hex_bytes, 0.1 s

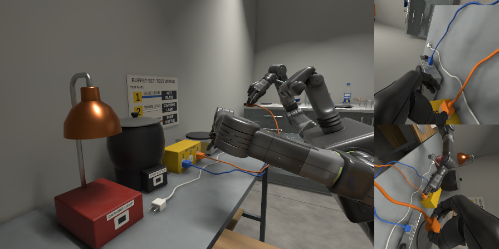R 352 86 1122, -42 84 35, -64 0 -77, 24, tips 15 26 124, 24 64 125, 6 65 125, -10 43 56, -22 41 51. L 114 282 962, -50 81 31, -53 -1 -85, 48, tips 15 -15 124, 24 -78 125, 6 -79 125, -10 -41 66, -21 -39 60. Base. Camera 379, 0 17 98, 100 2 0

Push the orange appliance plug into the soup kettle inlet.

8047FF7FA800800800E8B8008008008008008008008008008008008008008008008028007FA80080080080680080080080080080080080080080080080080080080080D7FF800
